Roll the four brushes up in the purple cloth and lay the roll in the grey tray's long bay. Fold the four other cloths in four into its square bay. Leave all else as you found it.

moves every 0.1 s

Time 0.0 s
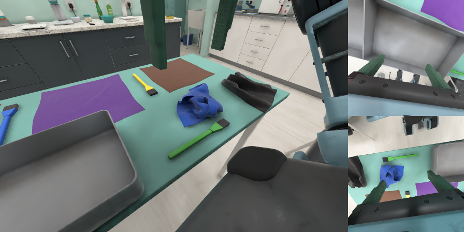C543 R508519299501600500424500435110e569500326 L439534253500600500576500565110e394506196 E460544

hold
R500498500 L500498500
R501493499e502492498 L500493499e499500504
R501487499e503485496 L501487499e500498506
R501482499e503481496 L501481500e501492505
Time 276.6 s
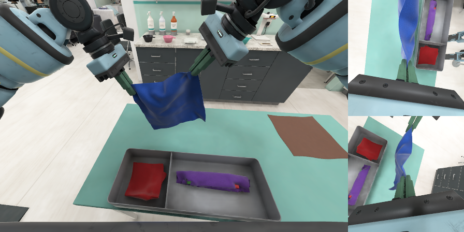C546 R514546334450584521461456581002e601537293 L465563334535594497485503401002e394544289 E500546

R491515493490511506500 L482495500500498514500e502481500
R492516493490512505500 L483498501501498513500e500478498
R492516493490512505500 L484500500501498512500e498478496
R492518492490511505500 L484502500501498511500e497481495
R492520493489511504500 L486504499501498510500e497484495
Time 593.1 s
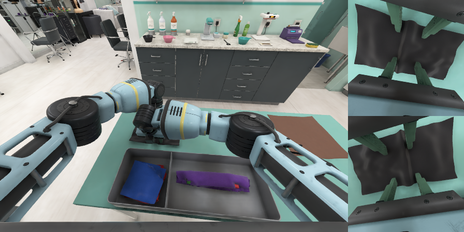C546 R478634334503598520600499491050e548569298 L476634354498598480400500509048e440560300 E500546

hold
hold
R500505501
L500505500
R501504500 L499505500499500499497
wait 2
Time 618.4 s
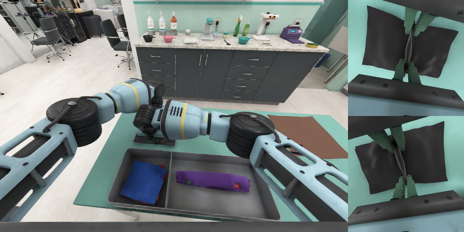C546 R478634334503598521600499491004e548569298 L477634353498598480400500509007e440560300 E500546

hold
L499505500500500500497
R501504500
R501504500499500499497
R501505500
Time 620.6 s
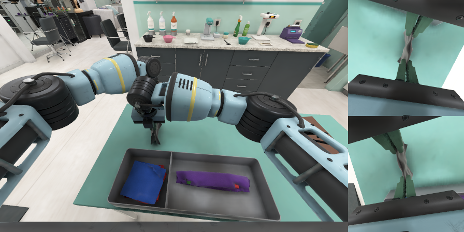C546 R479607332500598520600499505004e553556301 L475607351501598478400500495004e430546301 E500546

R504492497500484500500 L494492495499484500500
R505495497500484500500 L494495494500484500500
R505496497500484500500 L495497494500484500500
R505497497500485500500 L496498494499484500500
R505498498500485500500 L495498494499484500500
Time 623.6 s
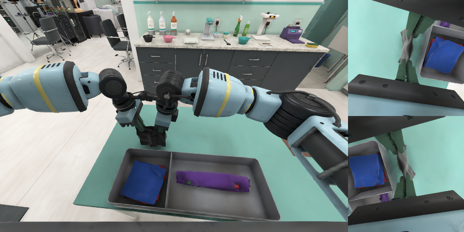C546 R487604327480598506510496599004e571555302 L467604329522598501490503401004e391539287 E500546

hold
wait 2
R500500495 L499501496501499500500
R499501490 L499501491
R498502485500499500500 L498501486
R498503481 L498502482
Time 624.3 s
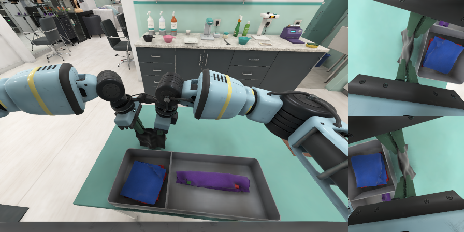C546 R487604323480598506510496599004e572555302 L467605326522598502491504401004e389539285 E500546

R498504480 L498504481e492497494
R498505480 L498505480
R498505481 L498505480
R498505481 L497505481
R498505480 L497506481
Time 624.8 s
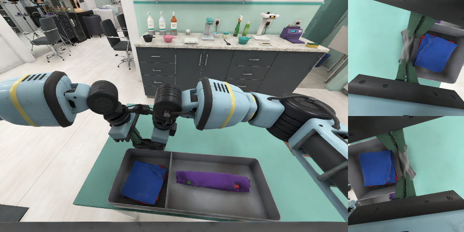C546 R486607313480598506509496599004e573557301 L466607315522597502491504401004e385539282 E500546

R498505480 L498505480
R498505480 L498505480
R498505480 L498505480
R498506481 L498506480
R498506481 L498506480
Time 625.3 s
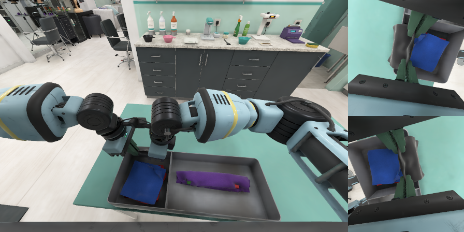C546 R485609302480598506509496599004e572559301 L465610305522597502491504401004e381540278 E500546

R498506480 L498506481e496499496
R498506480e496501500 L497506481
R498506481 L498506481
R498506481 L498506481
R498508481 L498508481499500501500
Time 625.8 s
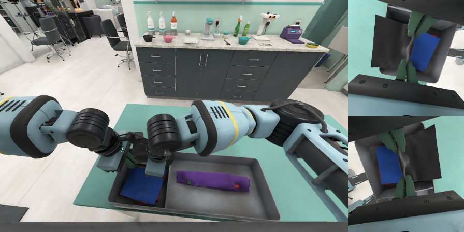C546 R484613292480598506509496599004e570561301 L464613294522597502491504401004e378541276 E500546

R498509482 L498509482
R498511483 L498510483
R498512483 L498512483
R498513485 L498513485500499500500
R499514486 L498514487
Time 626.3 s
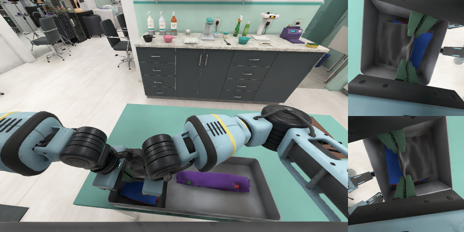C546 R483619282480598506509496599004e568565300 L463619285522598502491504400004e377545275 E500546

R499514489 L499514489
R499513492 L499513492
R500511494 L499511494
R500507497 L500507497
R500504498 L500504498
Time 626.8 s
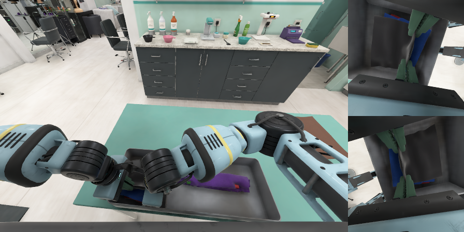C546 R483625278480598506509496599004e566569299 L462625281522598502491504400004e377549274 E500546

hold
hold
hold
R500499498499500500510 L500499499499500500510
R499499496497500500500 L500499496497500500500
R499498491494500500500 L499498490495500501500
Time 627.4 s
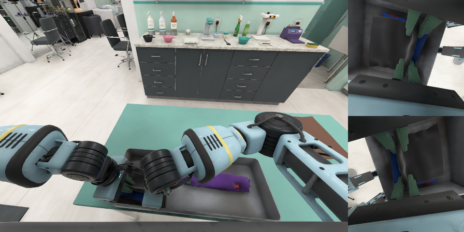C546 R483625277480598504509498600014e566570299 L462625280522598500491502400014e377549274 E500546

R499497487492500501500 L498497487493500501500
R499493489494500501500 L499493489494500500500
R499489494 L499489495496500500500
R500486498499500500500 L500486498e500489500
R500486500 L500486500
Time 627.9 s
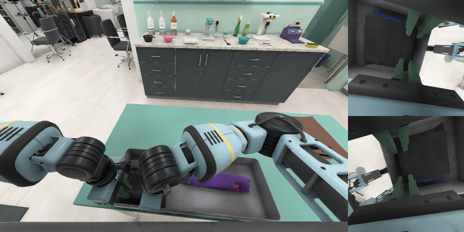C546 R482620273479598496510506599014e566570299 L462621276521597491491493401014e376547274 E500546

R500486501 L500486501
R500486501500500500503 L500486501500500500503
R500485502 L500486502501500500500
R501486503501500500500 L500486503
R501486505 L500487504501500500500
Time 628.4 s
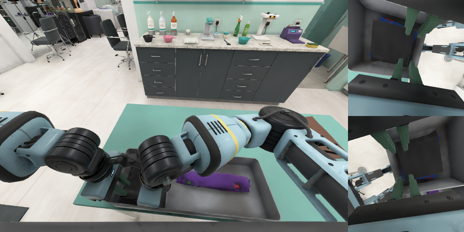C546 R482613274479598496510506599017e566565300 L462613277521597492491494401017e375542273 E500546

R500486506502500500505 L501487506501500500505
R500487506502500499500 L501487507502500500500
R501488506 L501488506
R500493504501500500500 L500492504
R500498502
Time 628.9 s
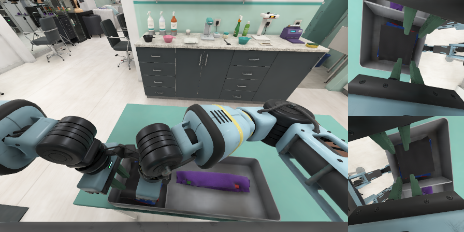C546 R482606277479598499510503599022e566561301 L462607280521598495491496400022e375539272 E500546

R500500500 L500500500
hold
hold
B500498500
B500496500
B500493500
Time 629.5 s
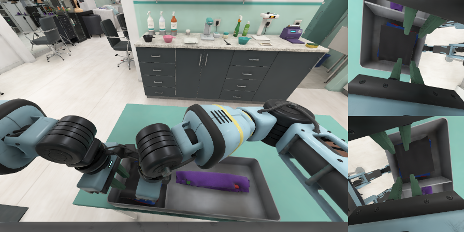C546 R483606277479598499510503599022e566561301 L462607280521598495491496400022e376539272 E500546

B501490500
B501488500
B501485500
B501482500
B501480501
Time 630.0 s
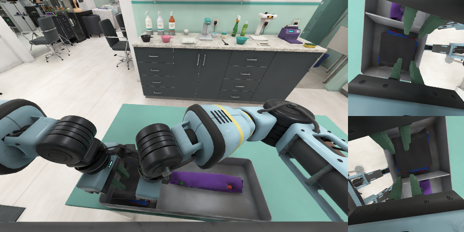C546 R483606277479598499510503599022e566561301 L462607280521598495491496400022e376539272 E500546

B501478501
B502475500
B502473500
B502471500
B502469500
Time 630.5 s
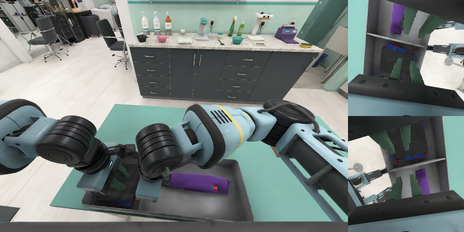C546 R482606277479598499510503599022e566561301 L462607280521598495491496400022e375539272 E500546

B502467501
B502466501
B502465500
B502463500
B502462501
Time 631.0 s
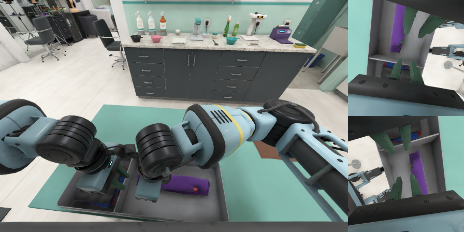C546 R483606277479598499510503599022e566561301 L462607280521598495491496400022e375539272 E500546

B502461501
B502461500
B503460500
B503460501
B502460501
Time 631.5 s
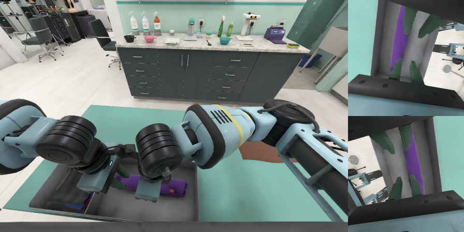C546 R482606277479598499510503599022e566561301 L462607280521598495491496400022e375539272 E500546

B502460500
B502460500
B503460501
B503461501
B502463500
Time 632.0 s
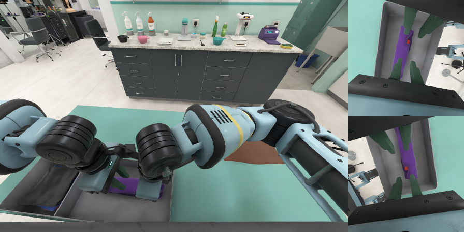C546 R482606277479598499510503599022e566561301 L462607280521598495491496400022e375539272 E500546

B502464500
B502465500
B502466501
B502467501
B502469500
